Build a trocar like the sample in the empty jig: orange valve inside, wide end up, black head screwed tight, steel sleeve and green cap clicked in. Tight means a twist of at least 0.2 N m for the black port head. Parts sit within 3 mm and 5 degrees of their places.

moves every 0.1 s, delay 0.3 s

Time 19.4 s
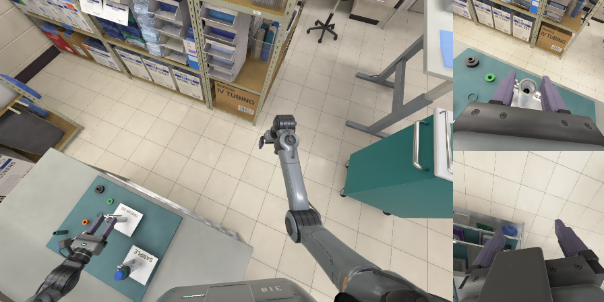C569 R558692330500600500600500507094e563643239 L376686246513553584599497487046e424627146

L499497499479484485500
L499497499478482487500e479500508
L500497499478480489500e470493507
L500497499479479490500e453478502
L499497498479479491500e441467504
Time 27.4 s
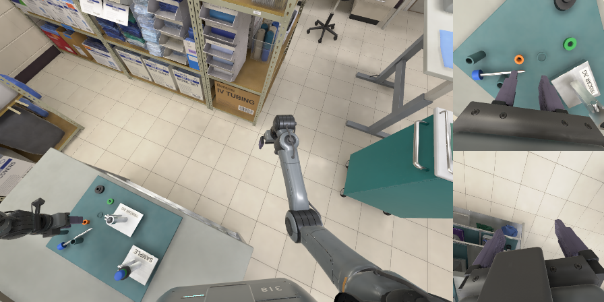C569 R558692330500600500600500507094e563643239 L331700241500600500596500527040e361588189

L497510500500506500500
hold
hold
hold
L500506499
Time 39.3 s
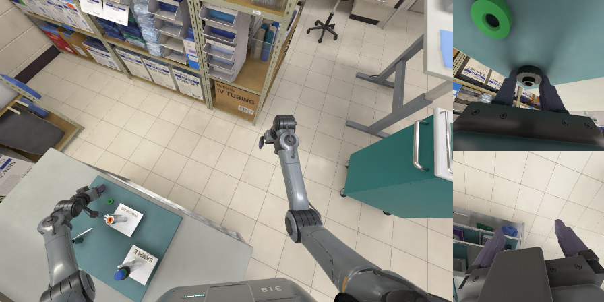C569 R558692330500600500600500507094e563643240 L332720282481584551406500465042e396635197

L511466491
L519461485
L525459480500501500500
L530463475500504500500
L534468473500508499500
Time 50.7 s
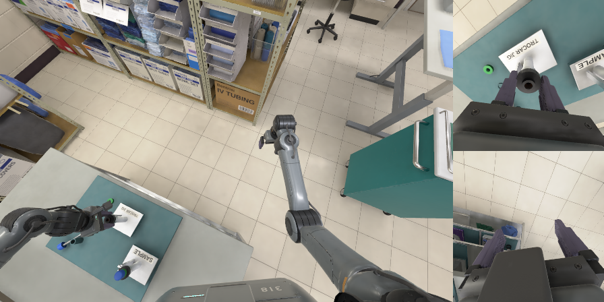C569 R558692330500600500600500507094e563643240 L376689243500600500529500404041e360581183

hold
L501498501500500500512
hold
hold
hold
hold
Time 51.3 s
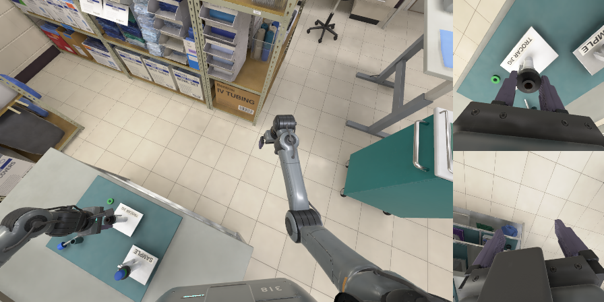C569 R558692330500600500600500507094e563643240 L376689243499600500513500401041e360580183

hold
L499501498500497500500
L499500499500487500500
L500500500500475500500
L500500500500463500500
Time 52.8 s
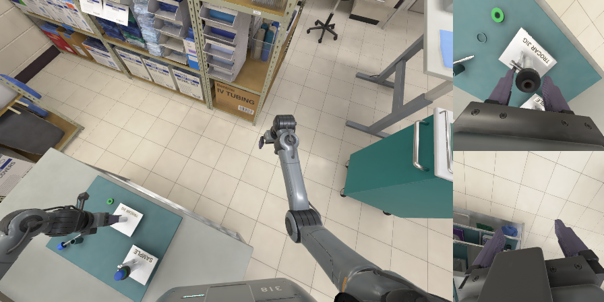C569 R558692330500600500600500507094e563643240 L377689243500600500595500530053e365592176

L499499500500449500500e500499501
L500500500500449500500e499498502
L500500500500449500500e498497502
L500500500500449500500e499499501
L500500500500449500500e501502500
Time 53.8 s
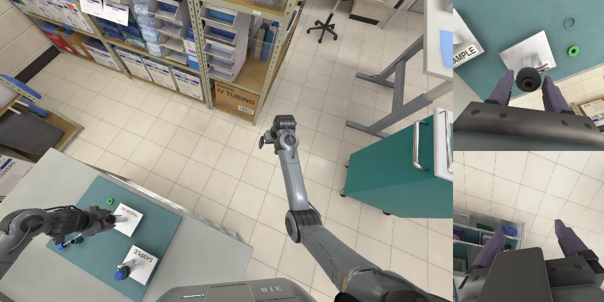C569 R558693330500600500600500507094e563643239 L376689243500600500434500575053e365593176

L500500500500448500500e500500500
L500500500500448500500e501502499
L500500500500449500500e499499500
L500500500500449500500e499499501
L500500500500449500500e499498501
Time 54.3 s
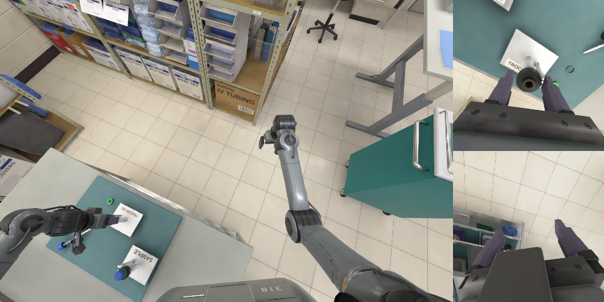C569 R558692330500600500600500507094e563643239 L377689243500600500401500486053e365593176

L500500500500448500500e501502499
L500500500500450500500
L500500500500459500500
L500500500500469500500
L500500500500483500500
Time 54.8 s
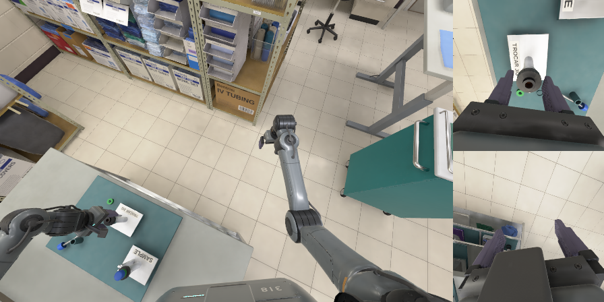C569 R558692330500600500600500507094e563643240 L376689243500600500456500410053e366594176

hold
hold
L500500500500500500460
L500500500500500500460
L500500500500500500460
hold
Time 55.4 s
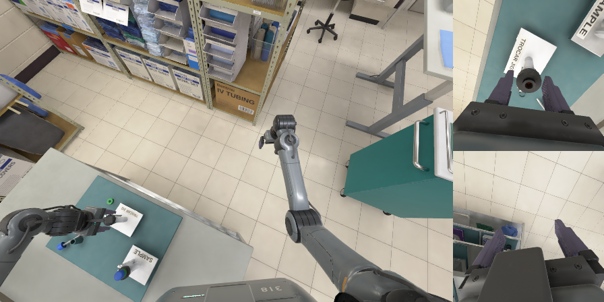C569 R558692330500600500600500507094e563643239 L377689243500600500484500401053e367597175

L500500501501500500490
L500500501501500500490
L500500501500500500490
hold
hold
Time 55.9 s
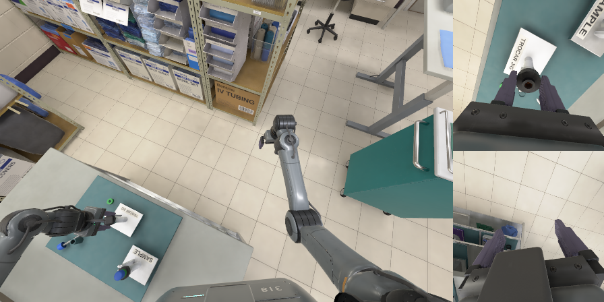C569 R558692330500600500600500507094e563643240 L377689243500600500484500401042e367597175

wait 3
L500500501501512500500
L500500501500526500500
L500500501500539500500e493486505
L500500501501547500500
L500500501500551500500
L500500501500552500500
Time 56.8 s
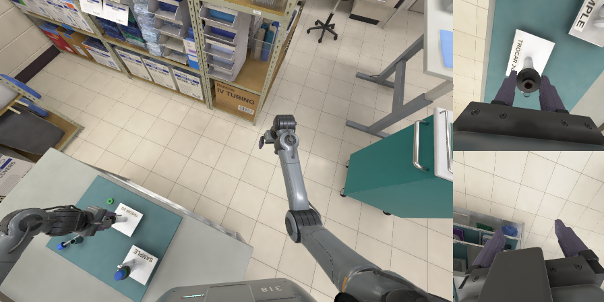C569 R558692330500600500600500507094e563643240 L377689243500600500458500409042e366594176

L500500501500552500500e493485508
L500500501500552500500
L500500501500552499500e498496502
L500500501500552500500
L501499501500552500500e501502499
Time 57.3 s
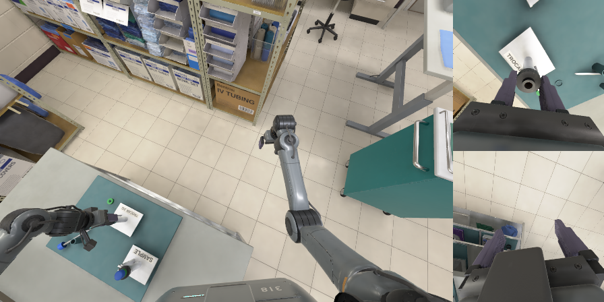C569 R558693330500600500600500507094e563643240 L376689243500600500403499475042e363587179

L501499501500552499500
L501499501500552499500e500499501
L501499501500552500500e500500500
L501499501500551500500e501502500
L501499501500552499500e500500500
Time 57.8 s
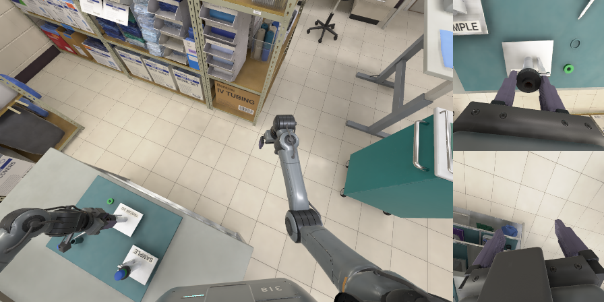C569 R558692330500600500600500507094e563643240 L376689243500600500434500575042e362586180

L501499501500552499500e499497502
L501499501499552500500e500502501
L501499501499552500500
L501499500500552500500e501502500
L501499500500552500500
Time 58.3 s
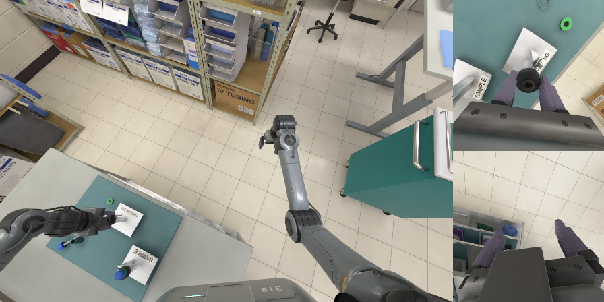C569 R558692330500600500600500507094e563643240 L376689243500600500517500599042e362585180

L501499500499552500500e499499501
L501499500499552500500
L501499500500552500500e500500501
L501499500500552500500e500500499
L500499500500552501500e501502500
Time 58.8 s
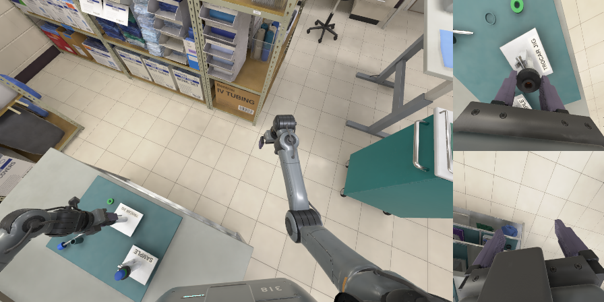C569 R558692330500600500600500507094e563643240 L376689243500600500596500530042e362585180

L500498500500552501500e501502499
L500498500500550500500
L500498500500543500500
L500498500500532501500
L500498501500517500500
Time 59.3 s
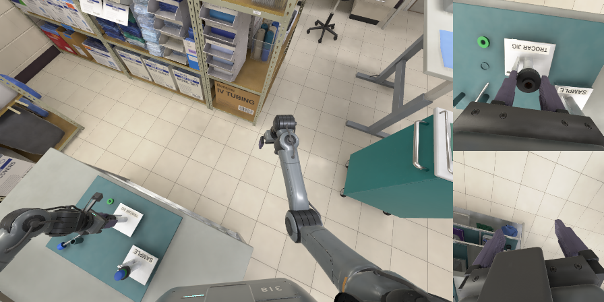C569 R558692330500600500600500507094e563643240 L376689243500600500577500436042e362585180

hold
hold
L500498500500500500511
hold
hold
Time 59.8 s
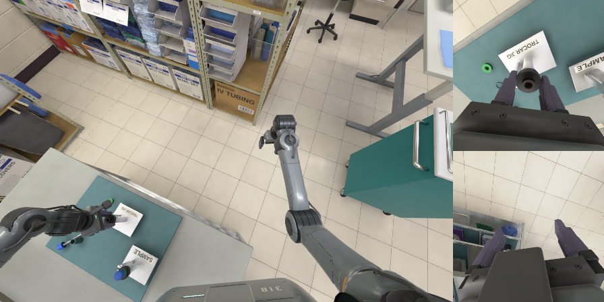C569 R558692330500600500600500507094e563643240 L376689243500600500546500411042e361582182

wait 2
L500500500
L500501500500498500500
L500500500500490500500
L500500500500480500500
L500500500500469500500
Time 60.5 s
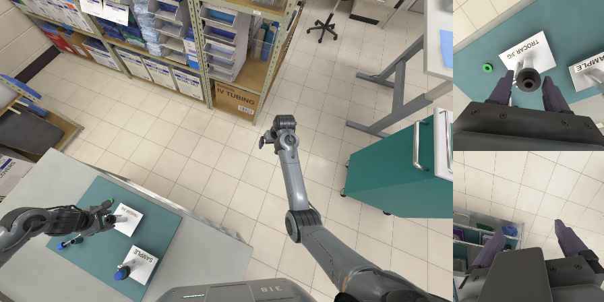C569 R558692330500600500600500507094e563643239 L377689243500600500547500412053e361582182

L500500500500461500500
L500500500500458500500
L500500499500457501500
L500500500500457501500
L500500500500458500500
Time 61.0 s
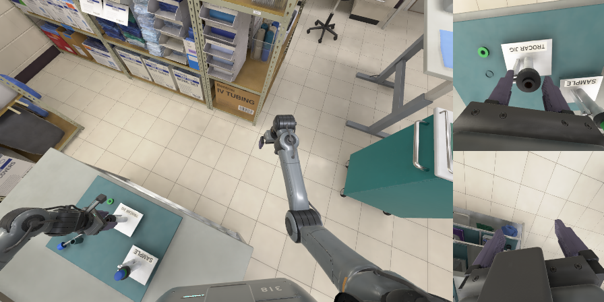C569 R558692330500600500600500507094e563643239 L377689244500600500585500448053e363587179

L500500500500458500500e504508497
L500500500500459500500e500499500
L500500500500465500500
L500500500500474500500
L500500500500486500500
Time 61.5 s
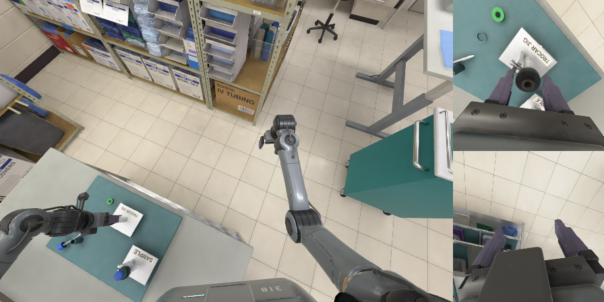C569 R558692330500600500600500507094e563643239 L377689244500600500596500527053e365592177

hold
hold
L500500500500500500460
L500500500500500500460
L500500500500500500460
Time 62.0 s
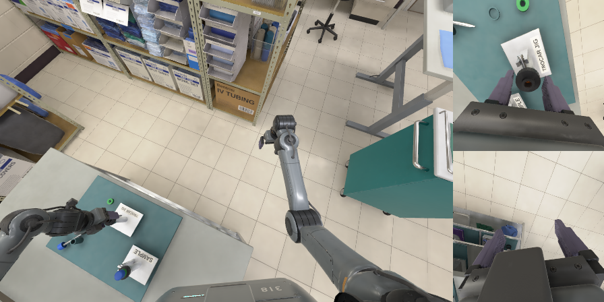C569 R558693330500600500600500507094e563643239 L376689243500600500583500556053e365593176

hold
L500500500500500500460
L501500500500500500490
L501500500500500500490
L501500500500500500490
hold
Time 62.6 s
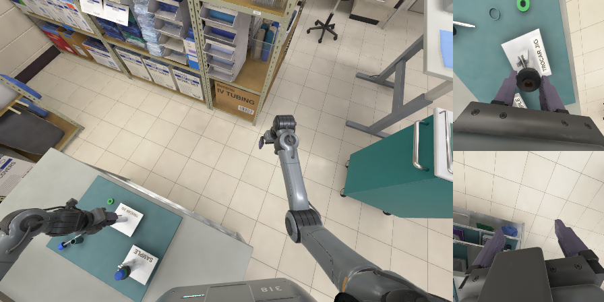C569 R558693330500600500600500507094e563643239 L376689243500600500583500556042e365593176

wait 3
L501500500500510500500
L501500500500522500500
L501500500500532500500
L501500500500539500500
L501500500500542500500
L500500500500543500500
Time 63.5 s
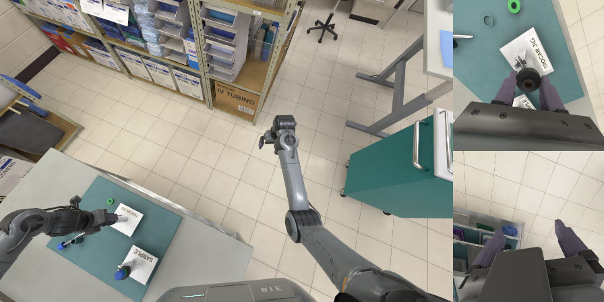C569 R558693330500600500600500507094e563643240 L376689243500600500593500536042e365592177

L500500500500543500500e496491505
L500500500500542500500e500500500
L500500500500534500500
L500500500500525500500
L500500500500518500500
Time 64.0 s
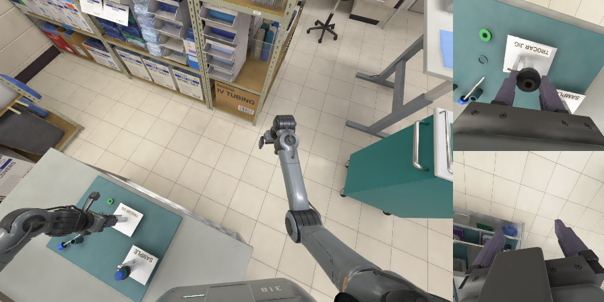C569 R558693330500600500600500507094e563643239 L376689243500600500587500451042e362586179

L500500500500513500500
hold
hold
L500500501500502500513
hold
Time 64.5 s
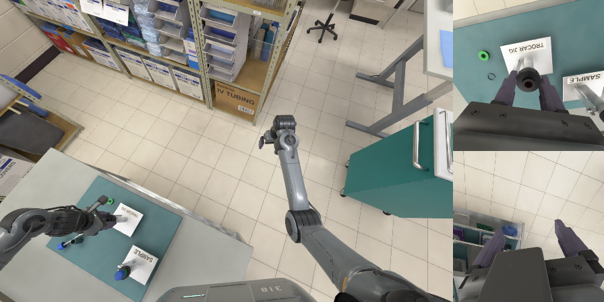C569 R558693330500600500600500507094e563643239 L376689243500600500569500428042e361585180

hold
hold
hold
hold
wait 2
L500495499500499500500
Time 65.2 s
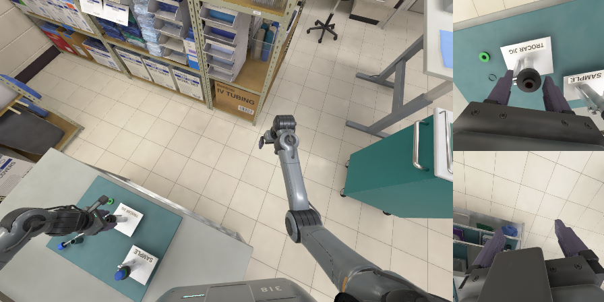C569 R558693330500600500600500507094e563643239 L376689244500600500568500427055e361584181

L498488497500497500500
L490479493500494500500
L483474489500494500500
L487483491500496500500e509509481
L496494497e507514492
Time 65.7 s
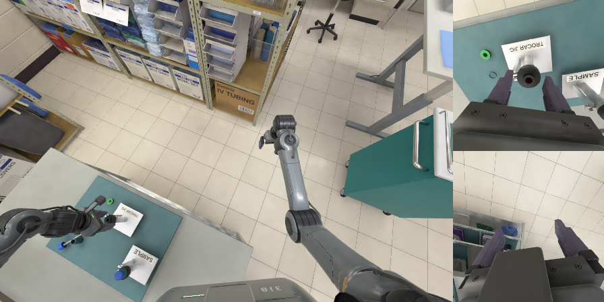C569 R558693330500600500600500507094e563643239 L375684242500600500572500430055e363585176

Le506515497
L494498499499500500491
L475490496499498500500
L459487498500497501500e501500497
L455498508500497500500e496501511
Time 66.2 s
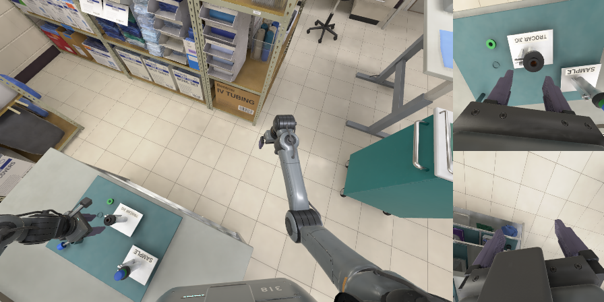C569 R558692330500600500600500507094e563643239 L370679240500600500574500433055e366590170

L461513519500497500500e489495526
L472523526500497501500
L481528527500497501500
L488530524500497500500
L494529521501497500500
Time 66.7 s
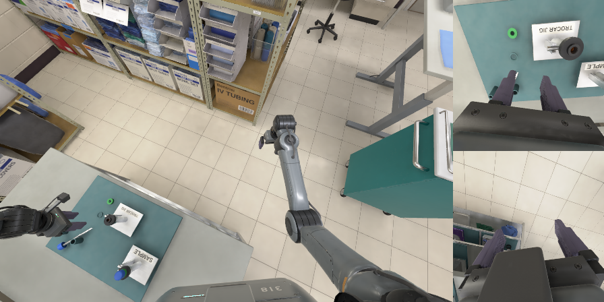C569 R558692330500600500600500507094e563643239 L350681246500600500578499437046e363588179

L498528519501498501500
L501531518500498501500
L506537521500497500500
L509539523501497500500
L509531518
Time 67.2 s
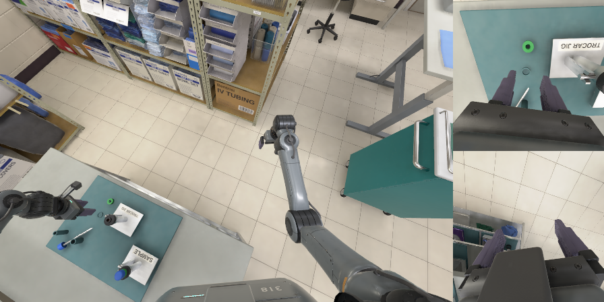C569 R558692330500600500600500507094e563643239 L346696257500600500581500441046e361590193

L506518510
L502507504
hold
L499500500500499500500
hold
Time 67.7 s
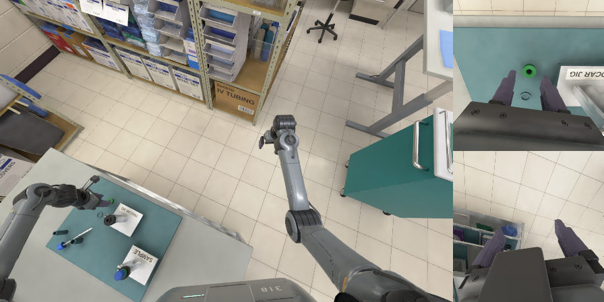C569 R558692330500600500600500507094e563643239 L350712265500600500582500443046e369607203

L500500500500500500500
L500501500
L500506499
L501512499
L502518499
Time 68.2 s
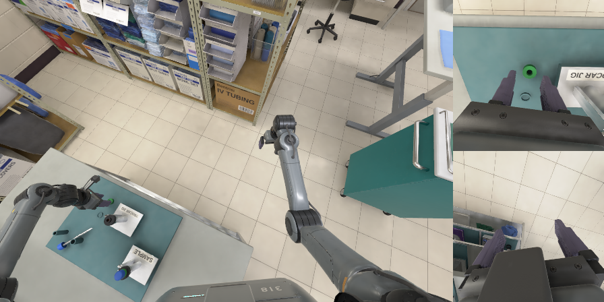C569 R558692330500600500600500507094e563643239 L350712265500600500583500444046e369607204

L502520499
L500515500
L500509500
hold
hold
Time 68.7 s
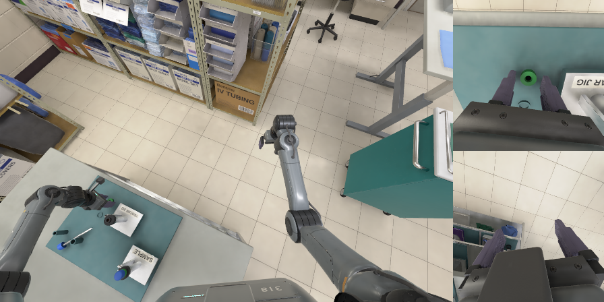C569 R558692330500600500600500507094e563643239 L350721265500600500583500444046e372612206

L500500500500500500460
L500500500500500500460
L500500500500500500460
hold
L500500500500500500462
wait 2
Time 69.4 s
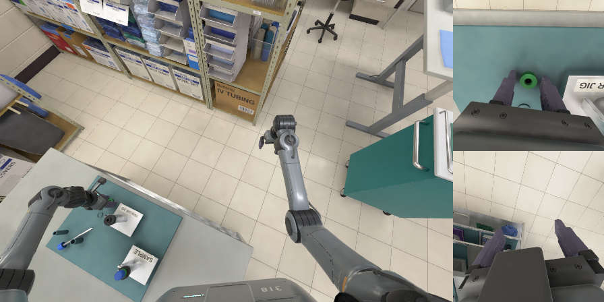C569 R558692330500600500600500507094e563643239 L350721265500600500583500444031e372612206

hold
L500494500
L500487500
L501475498e492489488
L504464496
L508455493
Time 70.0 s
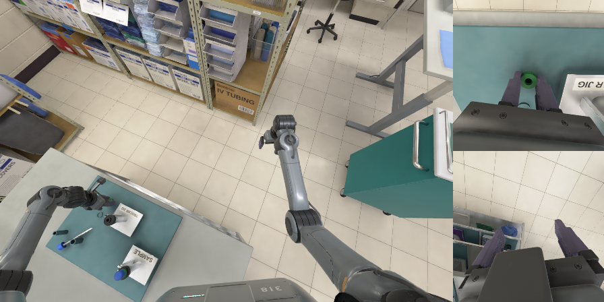C569 R558692330500600500600500507094e563643239 L350719265500600500583500444029e371611205

L512452490
L515458487
L517465485
L521469484e492471482
L524473482e498485478
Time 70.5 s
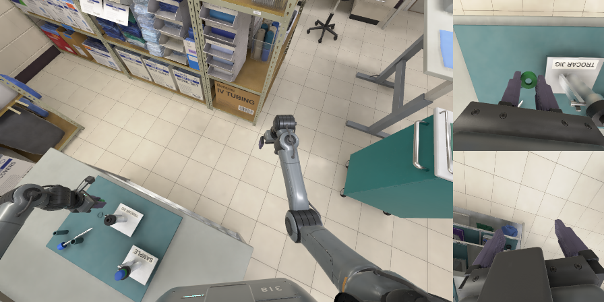C569 R558692330500600500600500507094e563643240 L355696261499600500583501444029e362594195

L526477479e503496474
L527482477
L529489476e508507473
L524497479e506504481
L515503486e503500489
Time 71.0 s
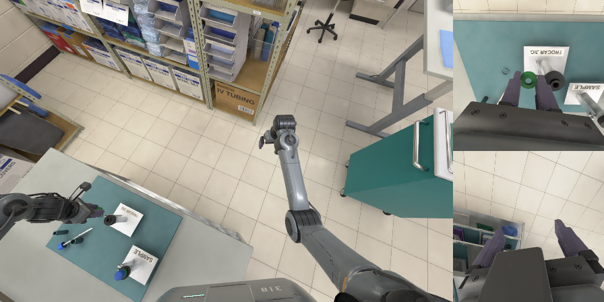C569 R558693330500600500600500507094e563643240 L367682251500600500583500444029e361586185

L508504494e502501495
hold
hold
hold
L500502499
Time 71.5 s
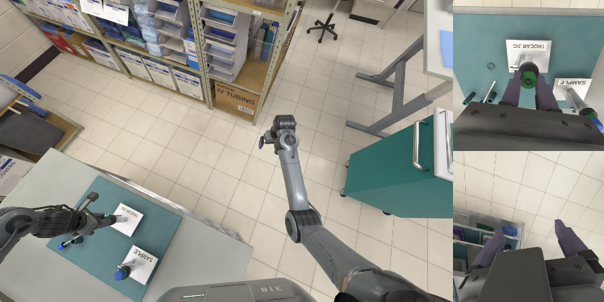C569 R558693330500600500600500507094e563643239 L377681244500600500583500444029e364588176

L500504499
L500507500
L499510500
L499512500
L500512500
L500509500
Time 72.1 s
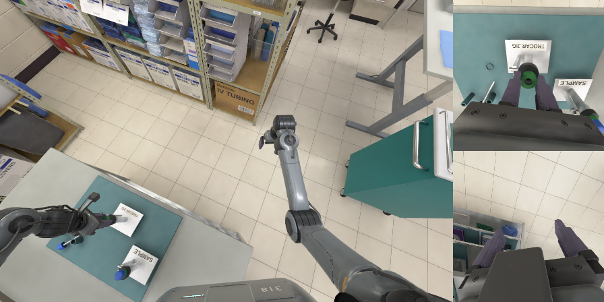C569 R558693330500600500600500507094e563643239 L377684243500600500583500444029e364589177

L500510500
hold
L500509499500500501500
hold
hold
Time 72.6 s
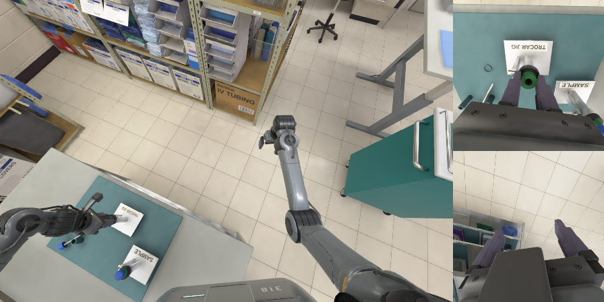C569 R558693330500600500600500507094e563643239 L377687243500600500583499444029e364589178

L500505500
L500503500
L500501500
L500499500
L500498500
